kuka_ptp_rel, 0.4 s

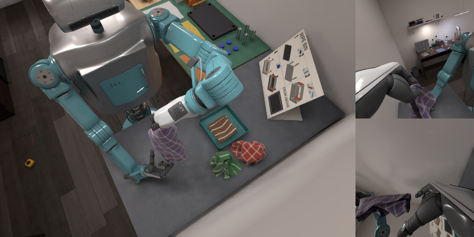R joints 39 -4 -21 18 153 -91 -16, 485 -25 961, -27 56 79, 91 42 0, 64, tips 15 -8 124, 15 98 126, 6 43 75. L joints 100 11 -47 58 112 -102 -14, 467 24 1274, -41 -13 -90, -13 99 -8, 0, tips 16 -43 122, 20 -56 125, 5 -54 124. Torso joints 334. Base. Camera 719 -42 1781, -40 19 -90, 52 86 -5

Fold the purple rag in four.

R: PTP_REL {A1 2.62, A2 -0.93, A3 0.17, A4 -5.22, A5 0.00, A6 -2.09, A7 -1.09}
R: GRIP(47.3)
R: SET_thumb({thumb_x 0.2, thumb_y 9.0, thumb_z -0.5})
R: SET_index({index_x 0.2, index_y -11.0, index_z -0.3})
